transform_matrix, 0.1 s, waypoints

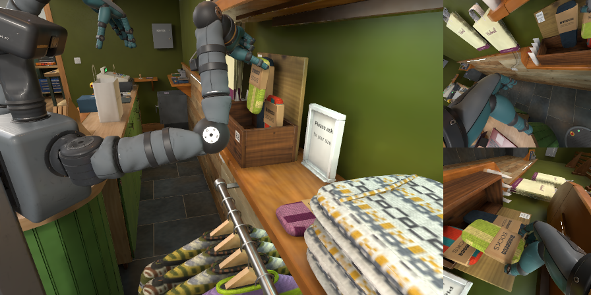R 488 -388 281, 61 -61 -50, 71 71 0, 52, tips 16 3 125, 15 95 126, 6 45 65, -10 42 58, -21 42 52. L 323 -9 337, 0 0 -100, -100 0 0, 96, tips 15 12 123, 21 -106 124, 4 -106 125, -13 -107 122, -28 -104 102. Camera -223 -701 348, 79 48 -38, 52 -85 -1
right matrix: -0.352 0.709 0.612 0.488 0.357 0.706 -0.612 -0.388 -0.865 0.003 -0.502 0.281; gripper: 0.052; thumb: 0.016 0.003 0.125; index: 0.015 0.095 0.126; middle: 0.006 0.045 0.065; ring: -0.010 0.042 0.058; little: -0.021 0.042 0.052
left matrix: 0.000 -1.000 -0.001 0.323 -1.000 0.000 0.002 -0.009 -0.002 0.001 -1.000 0.337; gripper: 0.096; thumb: 0.015 0.012 0.123; index: 0.021 -0.106 0.124; middle: 0.004 -0.106 0.125; ring: -0.013 -0.107 0.122; little: -0.028 -0.104 0.102

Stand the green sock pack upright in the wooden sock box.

right matrix: -0.353 0.707 0.612 0.489 0.356 0.707 -0.611 -0.387 -0.865 0.002 -0.501 0.281; gripper: 0.037; thumb: 0.015 0.008 0.125; index: 0.014 0.090 0.126; middle: 0.006 0.045 0.064; little: -0.021 0.041 0.052
left matrix: 0.000 -1.000 -0.001 0.324 -1.000 0.000 0.000 -0.008 0.000 0.001 -1.000 0.337
